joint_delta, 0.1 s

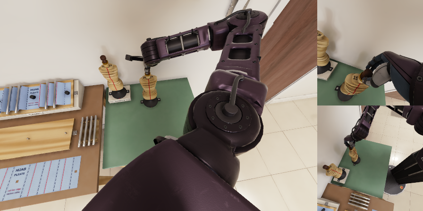R joints 85 81 -103 126 39 -78 113, 430 -358 292, 14 9 -99, 58 -82 1, 21, tips 12 20 105, 20 54 105, 5 54 105, -8 36 47, -18 35 43. Torso joints 776. Base. Head -49 61. Camera 93 -52 739, 32 -37 -87, -76 -65 0

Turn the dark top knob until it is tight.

R500537503492509604338504t500497500i500504500m500503500r500499500l501499501 B500500500 E501500
